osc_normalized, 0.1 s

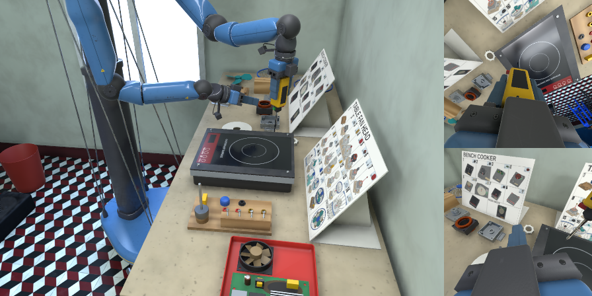R 524 112 189, 70 62 -36, 70 -68 20, 0. L 646 21 277, -6 1 -100, -47 -88 2, 46. Base. Camera 929 -1043 742, -37 76 -53, 91 42 -3

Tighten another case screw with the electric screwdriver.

[0.000, 0.000, 0.000, 0.000, 0.000, 0.000, 1.00, 0.032, 0.069, -0.013, -0.003, -0.014, 0.042, 0.28, 0.000, 0.000, 0.000]
